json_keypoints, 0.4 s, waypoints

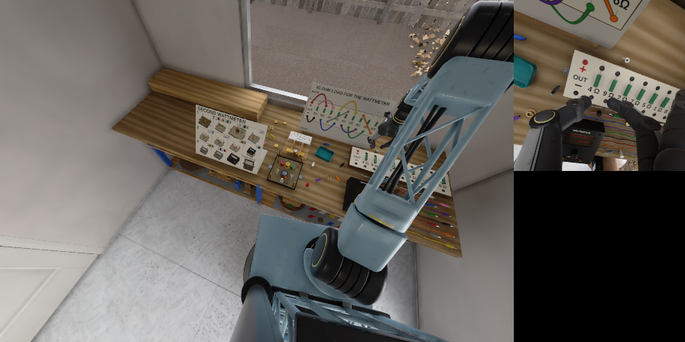R 702 -318 922, 0 -9 -100, 11 -99 9, 27, tips 0 -26 176, 30 125 157, 0 24 178, -30 125 157. Base. Camera 5 216 1663, 48 10 -87, 20 -98 0
{"arm": {"points": [702.0, -307.0, 1041.7, 699.4, -294.9, 920.0, 704.4, -341.0, 924.3], "thumb": [0.0, -26.1, 175.7], "index": [30.3, 124.7, 157.0], "middle": [0.0, 23.8, 178.4], "ring": [-30.3, 124.6, 157.0]}, "base": [0.0, 0.0, 0.000]}

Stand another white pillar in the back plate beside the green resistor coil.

{"arm": {"points": [770.3, -373.4, 1024.5, 770.8, -362.2, 902.7, 766.8, -408.6, 907.4], "thumb": [0.0, -26.2, 175.6], "index": [30.3, 124.7, 157.1], "middle": [0.0, 23.4, 178.3], "ring": [-30.3, 125.1, 157.2]}, "base": [0.0, 0.0, -0.001]}
